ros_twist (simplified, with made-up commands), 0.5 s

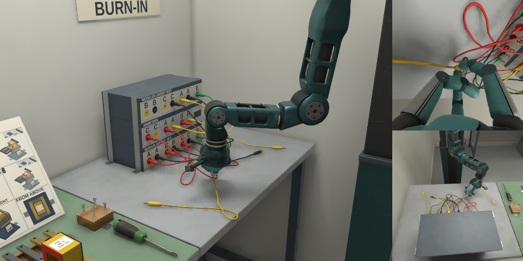R 365 116 896, 40 -51 -76, 46 -60 65, 19, tips 0 30 106, 10 6 150, -10 6 150. Base. Camera -256 1079 1441, 55 -77 -34, -82 -58 -1

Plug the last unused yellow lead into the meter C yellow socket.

twist: {linear: {x: 0.095, y: -0.055, z: 0.109}, angular: {x: -0.22, y: -0.27, z: 0.74}}
gripper: {position: 0.019}
thumb: {thumb_x: 0.000, thumb_y: 0.000, thumb_z: 0.000}
index: {index_x: 0.000, index_y: 0.000, index_z: 0.000}
middle: {middle_x: 0.000, middle_y: 0.000, middle_z: 0.000}
cmd_vel: {linear: {x: 0.000, y: 0.000}, angular: {z: 0.000}}
